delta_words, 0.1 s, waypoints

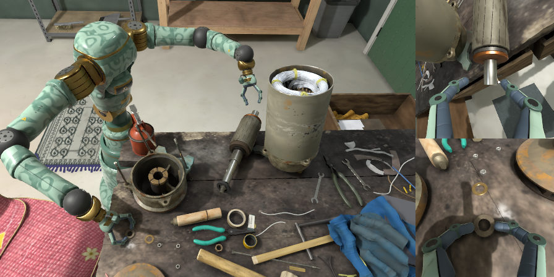R -186 767 277, 70 67 -23, -31 0 -95, 22, tips 0 -17 84, 0 16 85. L 192 679 743, 22 71 -67, -74 57 36, 40, tips 0 26 96, 0 -25 97. Camera 1668, 3 77 64, 100 -4 0

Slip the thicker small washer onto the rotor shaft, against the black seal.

R left 5 up 20 tipaway 0 close 15t500504499i500492497 L right 0 tipaway 0 open 1t500500500i500499500
